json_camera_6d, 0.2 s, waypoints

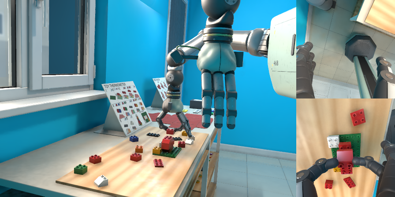R 99 143 1174, -6 99 12, 95 9 -31, 25, tips 0 -23 129, 23 78 145, 0 20 130, -23 87 141. L 136 31 574, -5 99 12, 6 -12 99, 126, tips 0 76 145, 23 -74 147, 0 -74 147, -23 -74 147. Base. Camera 373, 5 -99 -12
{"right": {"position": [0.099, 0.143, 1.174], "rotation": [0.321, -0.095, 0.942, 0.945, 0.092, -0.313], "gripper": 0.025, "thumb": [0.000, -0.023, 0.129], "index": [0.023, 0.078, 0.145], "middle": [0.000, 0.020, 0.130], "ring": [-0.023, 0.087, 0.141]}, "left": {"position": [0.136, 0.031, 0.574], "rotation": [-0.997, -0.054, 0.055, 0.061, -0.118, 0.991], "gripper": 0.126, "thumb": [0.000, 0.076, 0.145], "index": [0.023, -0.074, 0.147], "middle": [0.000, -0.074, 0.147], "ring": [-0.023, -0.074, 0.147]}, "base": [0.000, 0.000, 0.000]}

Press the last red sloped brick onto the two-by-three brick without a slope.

{"right": {"position": [0.100, 0.142, 1.173], "rotation": [0.325, -0.098, 0.941, 0.944, 0.092, -0.316], "gripper": 0.010, "thumb": [0.000, -0.004, 0.117], "index": [0.023, 0.078, 0.145], "middle": [0.000, -0.010, 0.110], "ring": [-0.023, 0.087, 0.141]}, "left": {"position": [0.136, 0.031, 0.574], "rotation": [-0.997, -0.056, 0.055, 0.061, -0.118, 0.991], "gripper": 0.126, "thumb": [0.000, 0.076, 0.145], "index": [0.023, -0.074, 0.147], "middle": [0.000, -0.074, 0.147], "ring": [-0.023, -0.074, 0.147]}, "base": [0.000, 0.000, 0.000]}
